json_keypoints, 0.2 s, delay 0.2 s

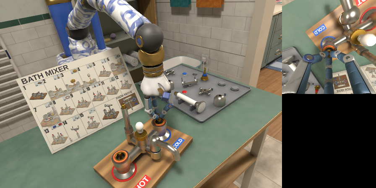R 681 14 119, 4 -1 -100, -76 -65 -2, 3, tips 0 -10 147, 8 5 147, -8 4 147. Base. Camera 1071 -266 498, -74 43 -52, 56 81 -13
{"arm": {"points": [676.7, 15.9, 238.9, 689.9, 21.6, 119.2, 672.3, 6.8, 118.8], "thumb": [0.0, -9.9, 146.8], "index": [8.4, 5.2, 146.9], "middle": [-7.6, 4.3, 146.6]}, "base": [0.0, 0.0, 0.000]}

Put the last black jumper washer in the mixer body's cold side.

{"arm": {"points": [676.3, 15.3, 225.8, 688.4, 20.1, 106.1, 673.1, 7.2, 105.7], "thumb": [0.0, -1.9, 142.8], "index": [-1.5, -2.7, 139.9], "middle": [1.5, -0.6, 141.5]}, "base": [0.0, 0.2, 0.000]}
